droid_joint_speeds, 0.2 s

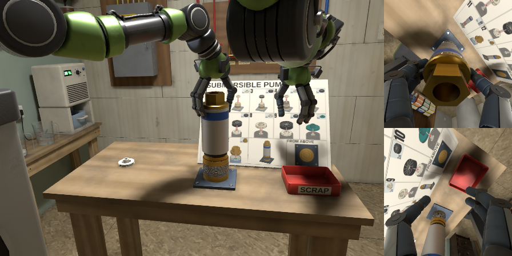R joints 25 16 81 34 -75 121, 584 -388 988, 0 0 -100, -85 -53 0, 67, tips 0 -43 145, 12 41 147, -12 41 147. L joints -40 23 76 8 -59 168, 531 -174 1017, 0 0 -100, 63 -77 0, 69, tips 0 43 145, 12 -44 147, -12 -44 147. Torso joints 816. Base. Camera -172 -237 1177, 94 18 -29, 17 -98 -4

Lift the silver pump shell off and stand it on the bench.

[0.00, 0.00, 0.00, 0.00, 0.00, 0.00, 0.46, 0.000, 0.000, 0.000, 0.000, 0.000, 0.000, 0.000, 0.000, 0.000, 0.00, 0.04, 0.32, -0.02, -0.36, 0.05, 0.57, 0.000, 0.000, 0.000, 0.000, 0.000, 0.000, 0.000, 0.000, 0.000, 0.000, 0.000, 0.000, 0.00]
